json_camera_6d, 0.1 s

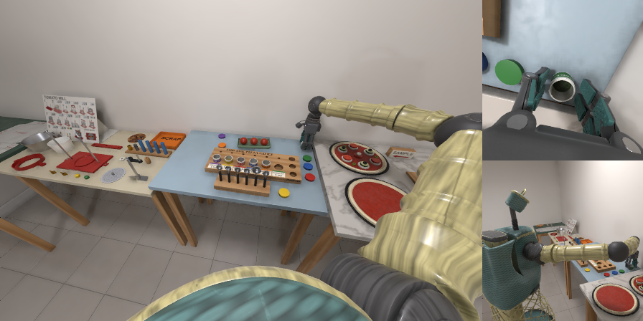R 377 -100 949, 0 75 66, 18 -65 74, 58. Base. Head -24 41. Camera 591, -1 -75 -66
{"arm": {"position": [0.377, -0.100, 0.949], "rotation": [-0.983, -0.119, 0.137, 0.181, -0.651, 0.737], "gripper": 0.058}, "base": [0.000, 0.000, 0.000], "head": [-0.420, 0.720]}

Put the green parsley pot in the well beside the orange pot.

{"arm": {"position": [0.377, -0.100, 0.948], "rotation": [-0.984, -0.118, 0.137, 0.181, -0.651, 0.737], "gripper": 0.035}, "base": [0.000, 0.000, 0.000], "head": [-0.419, 0.720]}
